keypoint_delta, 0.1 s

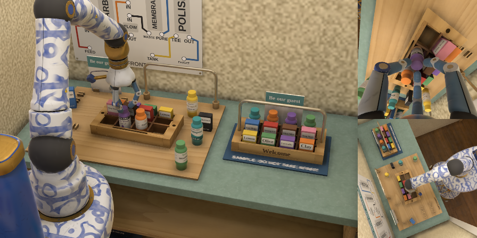R -212 969 1433, 0 100 -1, 31 1 95, 29, tips 0 -23 146, 19 12 145, -19 11 146. Base. Camera 1091, -2 58 81, 100 3 0

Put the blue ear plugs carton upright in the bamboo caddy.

R482482515506499493490500506t500500500i501500500m498501500
